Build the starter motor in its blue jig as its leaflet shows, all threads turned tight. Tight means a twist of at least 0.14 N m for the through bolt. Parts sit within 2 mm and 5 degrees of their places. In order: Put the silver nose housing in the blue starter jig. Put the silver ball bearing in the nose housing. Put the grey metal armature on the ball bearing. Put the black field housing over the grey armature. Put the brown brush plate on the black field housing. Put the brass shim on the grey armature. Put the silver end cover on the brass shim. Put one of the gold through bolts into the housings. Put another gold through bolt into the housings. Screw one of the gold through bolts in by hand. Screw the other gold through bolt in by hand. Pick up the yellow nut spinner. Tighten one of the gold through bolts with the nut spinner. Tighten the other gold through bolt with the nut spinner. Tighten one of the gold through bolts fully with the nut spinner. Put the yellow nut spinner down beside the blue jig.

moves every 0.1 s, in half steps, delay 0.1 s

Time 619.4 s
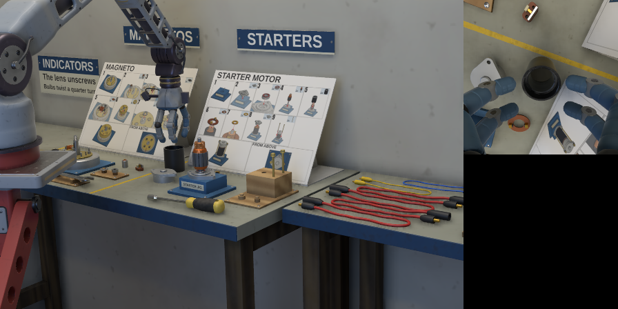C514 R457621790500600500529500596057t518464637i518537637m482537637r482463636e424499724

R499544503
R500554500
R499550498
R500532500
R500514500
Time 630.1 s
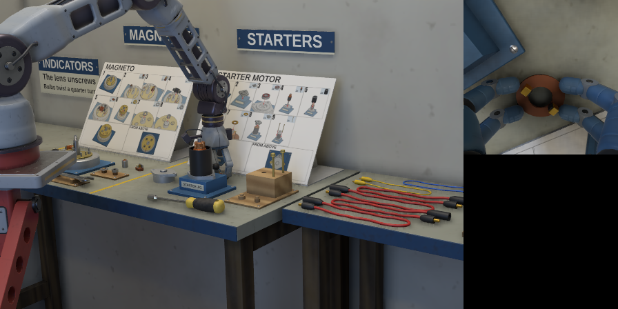C514 R487644765500600500461500592043t519469634i518528630m482529630r482471631e446512716

Ri500495499
hold
hold
R500486500
R500470500
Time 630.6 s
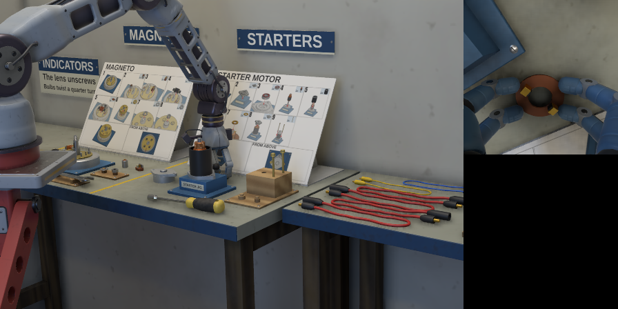C514 R487644765500600500461500592042t519470632i518528631m482528631r482471631e446512716

R501440497
R497420492500502500500
R496398483500504500500
R494394473500508500500
R491396456498514501500
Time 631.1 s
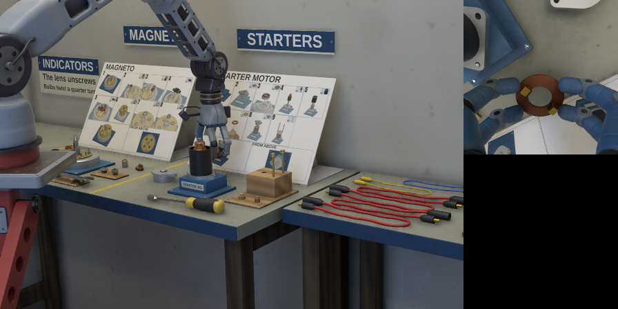C514 R486625763500600501463499593042t519470632i518528631m482528631r482471631e443499711

R486404445498518501500
R482420428499522503500
R479436416501526502500
R479462411500528500500
R477482417498526501500i500496499
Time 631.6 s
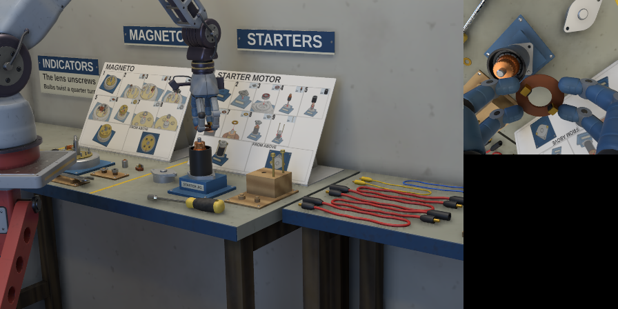C514 R482604746500600501481499598042t519470632i518528631m482528631r482471631e437477698

R484500439498520501500m500495499
R492506462498512501500
R495508484r500507498
R498504494
R500502500
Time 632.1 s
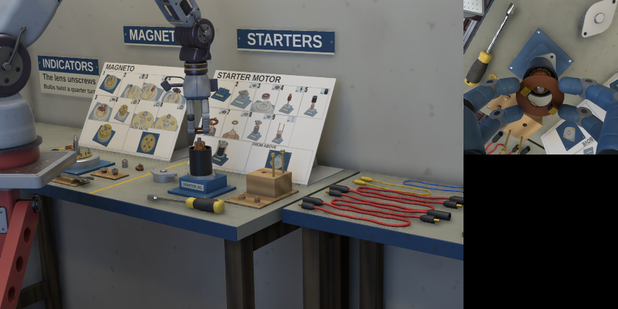C514 R479604734500600501493499600042t519470632i518528631m482528631r482471631e435470691

hold
hold
hold
R501510502500502500500
R502520503502504499500
R502530503
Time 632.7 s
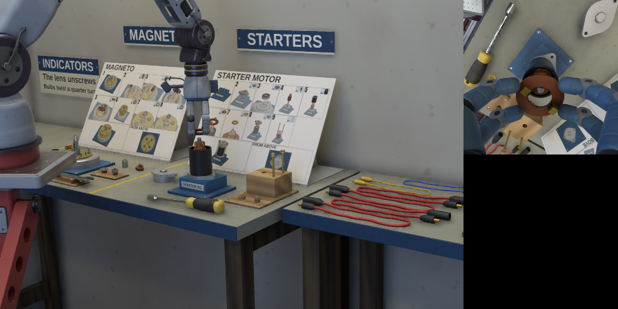C514 R479607735500600501495499600042t519470632i518528631m482528631r482471631e436471692

R500532500
R502534499
R500530500
R500526500
R500518500
